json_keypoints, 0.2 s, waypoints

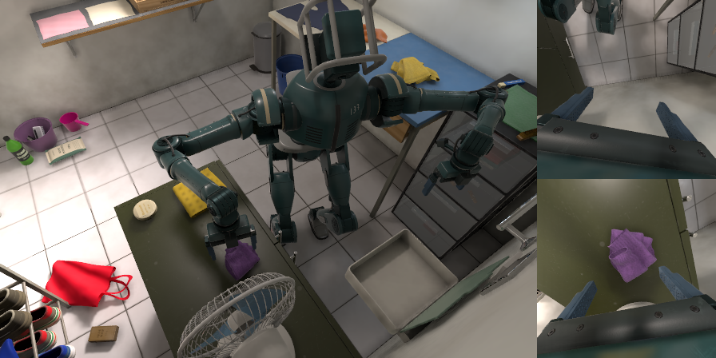R 431 -377 894, 15 2 -99, -9 100 1, 109. L 359 312 919, 1 0 -100, 0 100 0, 110. Base. Camera 836 -346 1754, -59 11 -80, 19 98 -1
{"right": {"points": [413.6, -379.5, 1012.4, 437.2, -441.1, 893.3, 425.5, -312.7, 894.3]}, "left": {"points": [358.3, 312.3, 1038.8, 358.8, 377.0, 918.7, 358.9, 247.0, 919.0]}, "base": [0.0, 0.0, 0.000]}

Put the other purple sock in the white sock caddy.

{"right": {"points": [408.7, -373.9, 998.4, 438.1, -433.0, 879.3, 414.2, -306.3, 880.3]}, "left": {"points": [358.2, 312.2, 1038.9, 358.8, 376.9, 918.7, 358.9, 246.9, 919.0]}, "base": [-0.1, -0.1, 0.000]}
